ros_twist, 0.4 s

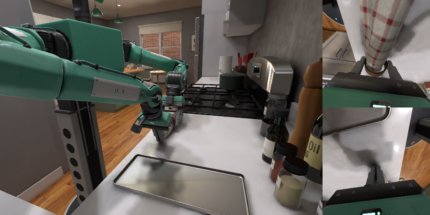R 475 -116 22, 0 37 -93, -100 -2 -1, 5. L 467 9 36, 1 -49 -87, 100 2 0, 65. Base. Camera 704 -613 320, -38 87 -30, 92 39 -4

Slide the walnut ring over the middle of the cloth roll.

right_twist: {linear: {x: 0.000, y: 0.001, z: 0.000}, angular: {x: 0.00, y: 0.00, z: 0.00}}
right_gripper: {position: 0.004}
left_twist: {linear: {x: 0.000, y: 0.046, z: -0.002}, angular: {x: 0.00, y: 0.00, z: 0.00}}
left_gripper: {position: 0.059}
cmd_vel: {linear: {x: 0.000, y: 0.000}, angular: {z: 0.000}}
